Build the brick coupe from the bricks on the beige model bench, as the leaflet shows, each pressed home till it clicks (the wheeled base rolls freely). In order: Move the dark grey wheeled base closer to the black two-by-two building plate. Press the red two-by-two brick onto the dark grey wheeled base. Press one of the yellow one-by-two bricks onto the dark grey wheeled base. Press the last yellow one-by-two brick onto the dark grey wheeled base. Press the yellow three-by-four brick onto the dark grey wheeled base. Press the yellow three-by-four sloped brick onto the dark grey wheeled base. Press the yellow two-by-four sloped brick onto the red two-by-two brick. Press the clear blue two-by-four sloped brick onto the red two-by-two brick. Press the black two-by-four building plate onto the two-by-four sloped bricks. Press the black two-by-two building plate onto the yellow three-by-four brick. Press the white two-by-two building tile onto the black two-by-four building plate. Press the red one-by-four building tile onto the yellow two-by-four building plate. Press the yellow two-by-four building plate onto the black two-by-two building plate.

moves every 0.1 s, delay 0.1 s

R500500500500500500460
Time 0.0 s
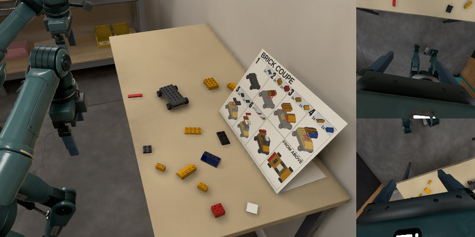C544 R440635377500600500484500599110e427605307 L418621454499600500515500401110e379598508

R502505496500504500460e498499496
R506512490500511500460e493496487
R512521482500523500460e488494479
R516528475500536500462e487498476
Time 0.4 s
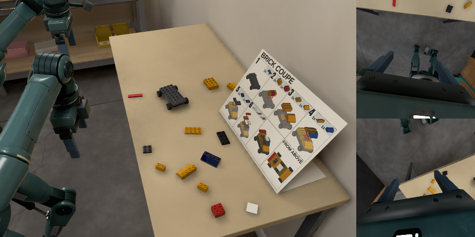C544 R442639374500600500497500600088e426604305 L418621454499600500515500401110e379598508

R517531473501544500500e489507476
R516530474501547500500e491510479
R514528476500548500500
R513526478500547500500
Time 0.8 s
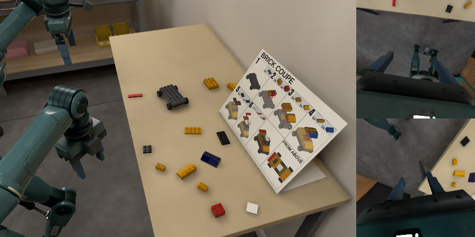C544 R449652363499600500559500580054e421606294 L418620453499600500515500401110e379598508

R513526479500547500500
R514525479500547500500
R514524479500547499500
R513525478500547499500
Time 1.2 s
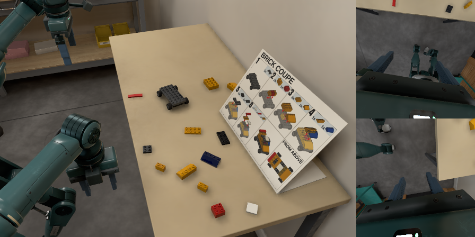C544 R455663353500600501598500521054e418611288 L418621454499600500515500401110e379598508

R513526478500547500500
R514527477500547500500
R516529474500547500500
R517532472500545500500
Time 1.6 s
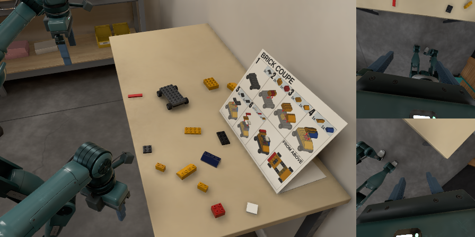C544 R461675343500600500587500451054e416616284 L418621454499600500515500401110e379598508

R515528476500536500500
R511521482500524500500e498506497
R506513489500513499500e498501498
R502505496500505499500
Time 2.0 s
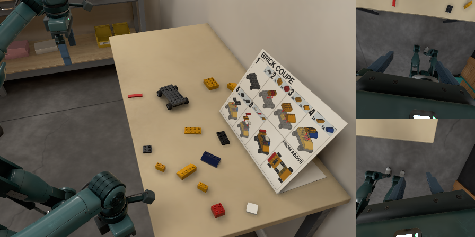C544 R467686334500600500555500416054e415621282 L418621453499600500515500401110e379598508

R501500499
R500499500
hold
B503501499
B509505497
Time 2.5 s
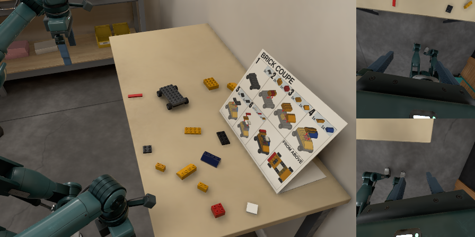C544 R468687334500600500553500415054e414620281 L418621453499600500515500401110e379598508

B519510495
B528515493
B537519490
B544523488
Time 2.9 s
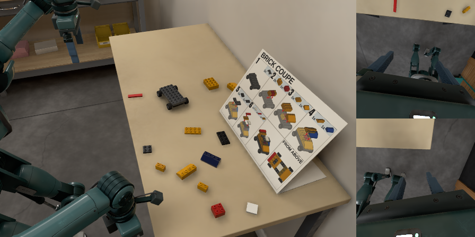C544 R473686337501600500552500415054e419620285 L426620457500600500513500401110e387598513

B549525486
B553527485
B557529484
B559530484
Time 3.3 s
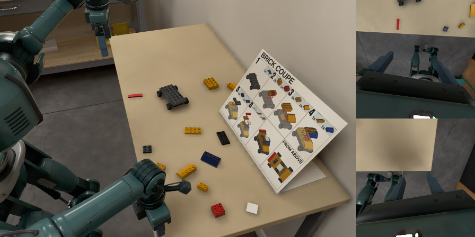C544 R491686345500600500548500413054e435620295 L448620467499600500509500400110e412598524

B559530484
B558530484
B554528485
B549525486
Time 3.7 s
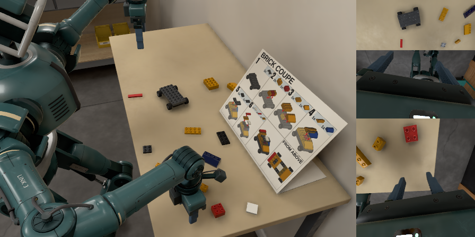C544 R510687353500600500545500411054e454620308 L472621477499600500505500400110e443598537

B543522488
B536519490
B528515492
B519510494
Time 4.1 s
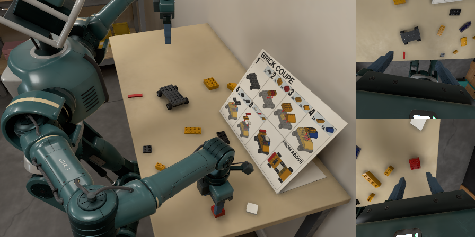C544 R529687360500600500541500409054e469620316 L497621486499600500500500400110e466598546

B510505497
hold
hold
hold
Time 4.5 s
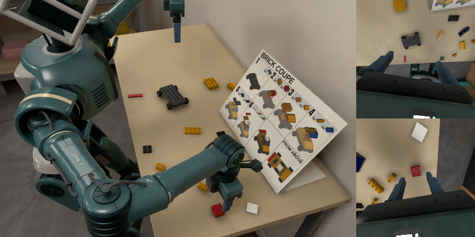C544 R534687362500600500540500408054e473620318 L503621488499600500499500400110e473598548

hold
hold
L499508501500502500476e496500504
L498518502500506500500e492501508
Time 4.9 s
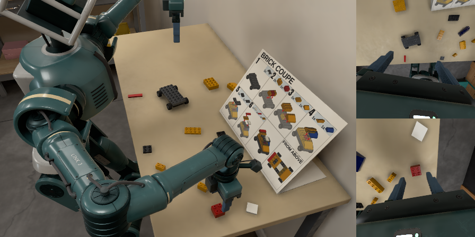C544 R533687362500600500540500408054e472620318 L503621488499600500499500400110e472598548

L497531503500512500500e489504511
L496541505500518500500e490512513
L494548505500524500500e493520514
L494552505500528500500
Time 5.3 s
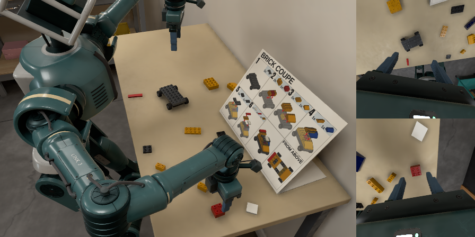C544 R533687362500600500540500408054e473620318 L501633489499600500482500402086e468601552

L494553506500530500500
L495552506500531500500
L495552505500531500500
L494552505500530500500
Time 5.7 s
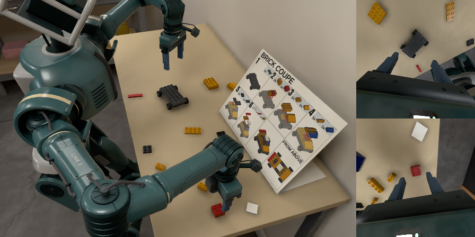C544 R533687362500600500540500408054e473620318 L499653491499600500446500416086e466612558

L494548505500525499500
L495543505500519499500
L497532504500513500500
L498521502500507500500
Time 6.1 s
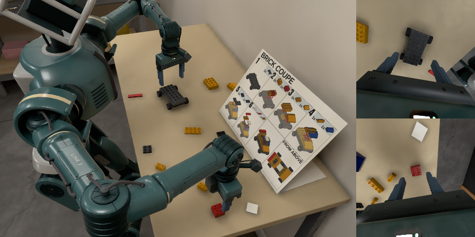C544 R533687362500600500540500408054e473620318 L496678493500600500415500447086e464622561

L499510501500503500500
hold
L500500500
hold
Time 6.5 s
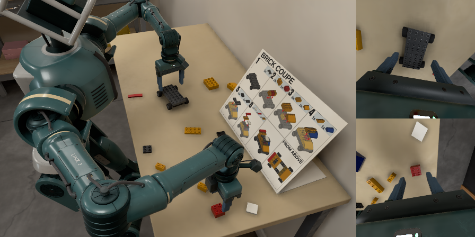C544 R533687362500600500540500408054e473620318 L496684494499600500412500453086e463624561

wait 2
L501508500
L502518500
L502526499500500499500
L502528499500500499468
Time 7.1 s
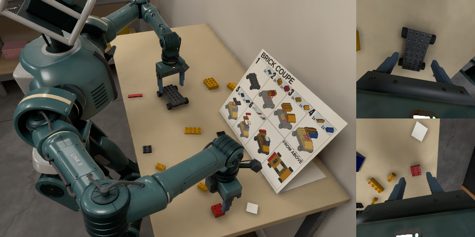C544 R533687362500600500540500408054e473620318 L496686494499600500412500453086e464626561

L501522500
L501514500
L500507500
L500502500
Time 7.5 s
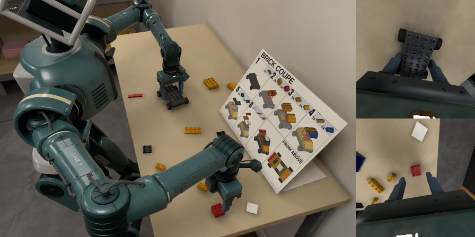C544 R533687362500600500540500408054e473620318 L497696494500600500412500453071e465630561

hold
hold
hold
hold
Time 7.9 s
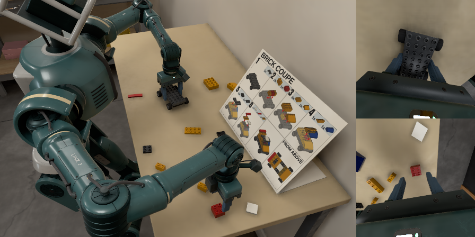C544 R533687362500600500540500408054e473620318 L497697494500600500412500453063e465630561

L499492497
L498483492500503500500e506491497
Re500499500 L494482477500516500500e518489488
L490487463500531500500
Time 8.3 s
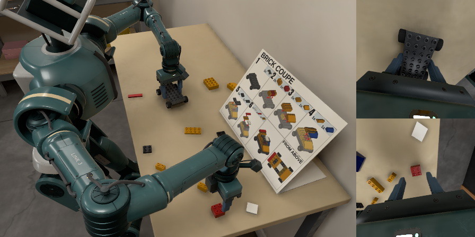C544 R533686362500600500540500408054e473620318 L496693491501600500410501457063e466628560

L489494458501540500500
L489498458500544500500
L488502458500543500500
L488505459500539500500e531500463
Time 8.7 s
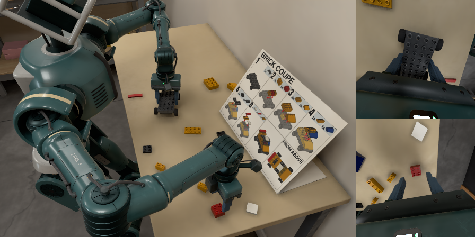C544 R533687362500600500540500408054e473620318 L492691473501600500401501517063e480626549

L491508469500526501500e523501468
L495510482500512500500
L498507493
hold
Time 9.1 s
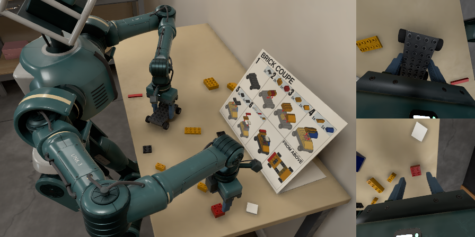C544 R533686362500600500540500408054e473620318 L488694461500600500412500548063e491627536

hold
L500503500
L500506500500500501500
L500508500
L500507500
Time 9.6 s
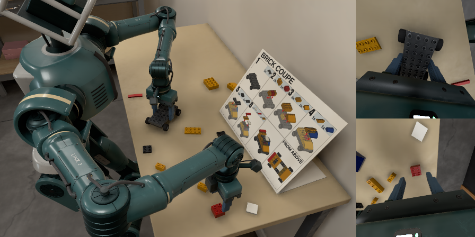C544 R533687362500600500540500408054e473620318 L488696461500600500412500548063e491629535

L500504500
L501502500500500500500
hold
hold
L501501500500500500515
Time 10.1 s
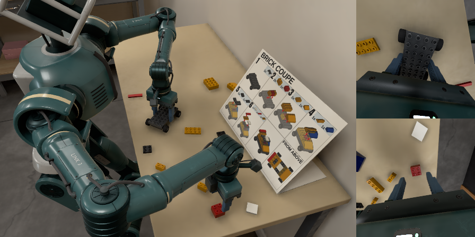C544 R533686362500600500540500408054e473620318 L488697461500600500412500548063e491630535

L501499500
hold
hold
hold
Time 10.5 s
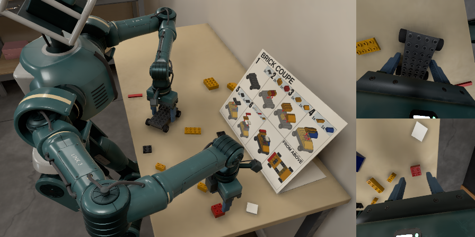C544 R533687362500600500540500408054e473620318 L489697461500600500412500548078e491629535

hold
hold
L501492502
L503483505500499500500
L512479515500494500500
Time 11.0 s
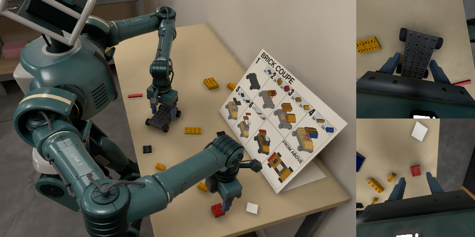C544 R533687362500600500540500408054e473620318 L489695462500600500412500548078e491629536

L522479526500489500500
L530481534500483501500
L533484538500478501500
L534486540500474500500
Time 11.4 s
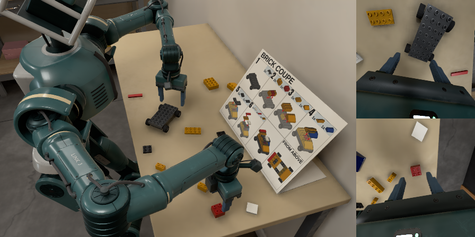C544 R533687362500600500540500408054e473620318 L499686474500600499404500529078e483624545

L534487540501473500500e480494519
L534488541501473500500e483492514
L533489539500475500500
L532489537500478499500
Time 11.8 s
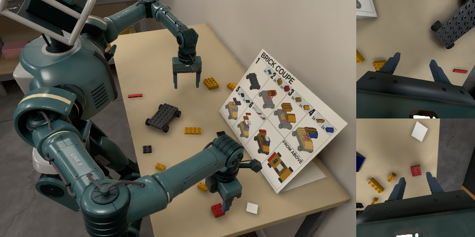C544 R533687362500600500540500408054e473620318 L514680492499600500401499489078e474622554

L529489533501483499500
L522492525501489500500
L513495516501494500500
L506498508
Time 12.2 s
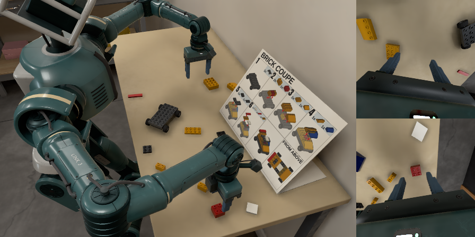C544 R533687362500600500540500408054e472620318 L525676505499600500406499467078e471621556

hold
hold
L500500500500500500500
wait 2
R500509500
R500518499500501500500
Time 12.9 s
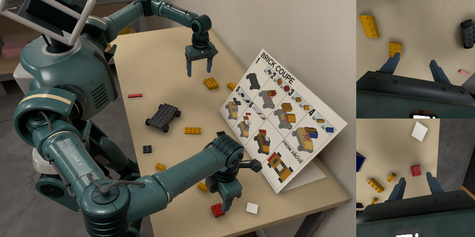C544 R533687362500600500540500408054e473620318 L526676506500600500406500466078e471621557

R500525499500502500500
R500527499500502500468
R499522499
R500515499
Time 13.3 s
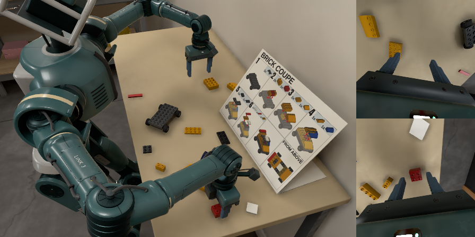C544 R533696361500600500538500407051e473624318 L526676506500600500406500466078e470621557

R500508500
hold
hold
hold
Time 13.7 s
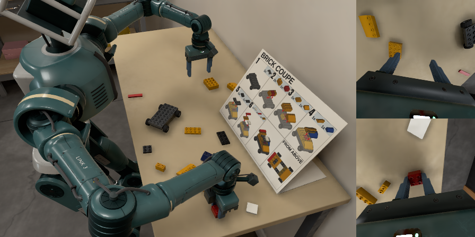C544 R533700361500600500537500407031e474626319 L526676506500600500406500466078e471621557

hold
R499491500
R498480503500499500500
R493472517500492500500 L500500500
R487472533499483500500
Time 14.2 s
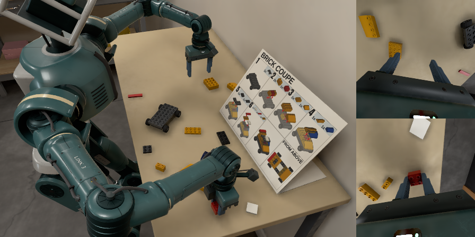C544 R532695363500600500539500408031e473624318 L526676506500600500406500466078e471621557

R482480545499475500500e512488511
R479489552500470501500e516489515
R477495554500466501500
R477497555500463501500
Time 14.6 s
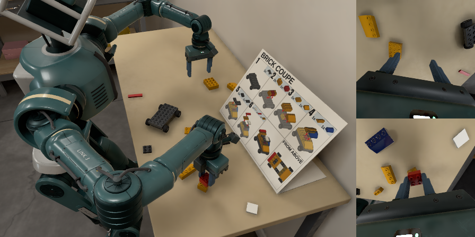C544 R524687383500600500572500431031e478619323 L526676506500600500406500466078e471621557

R478498555500461501500
R478498554500459500500
R477498555501458500500
R477498555501458501500e524496539
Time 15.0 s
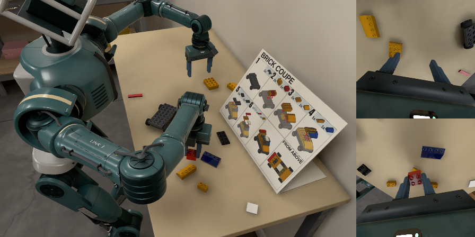C544 R513686406500600499599500485031e488618334 L526676506500600500406500466078e471621556

R477498555500458501500
R477497556500459500500
R477498555500461500500
R478498554501463500500
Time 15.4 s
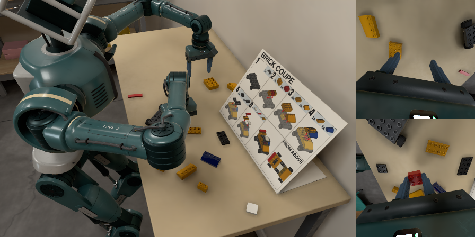C544 R502685430500600499589501546031e498617354 L526676506500600500406500466078e471621556

R477498555501467500500
R478499554500471500500
R481501545500478500500
R484504536501485500500
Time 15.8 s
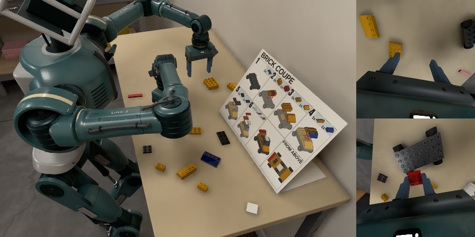C544 R494684451500600499561501579031e502618377 L526676506500600500406500466078e471621556

R491507522501492500500
R496508509
R499505503
hold
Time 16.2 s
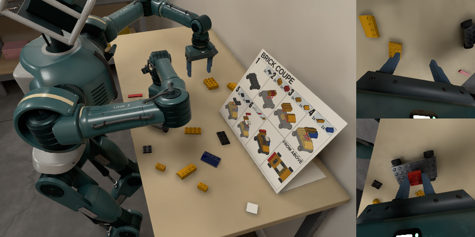C544 R489687461500600500548500588031e502620388 L526676506500600500406500466078e471621557

hold
hold
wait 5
R499505500500499501500
R497509501
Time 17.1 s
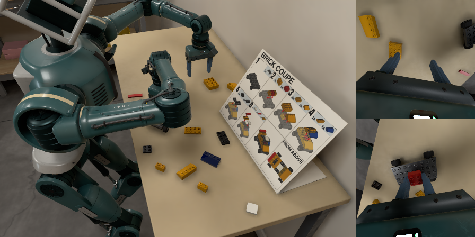C544 R489687461500600500549500587031e502621388 L526676506500600500406500466078e471621557

R498509500500499501500
R501506499
R502504498
R502503498
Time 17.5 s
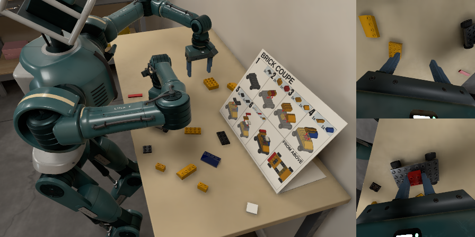C544 R488691461499600500547501588031e502623388 L526676506500600500406500466078e471621557

R501503499
R501504499
R501505500
R501508500
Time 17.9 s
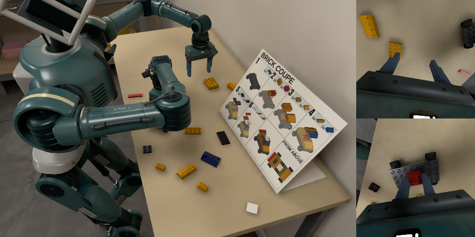C544 R488691461498600500547501588031e502623388 L526676506500600500406500466078e471621557

R500510499
R500510499
hold
hold
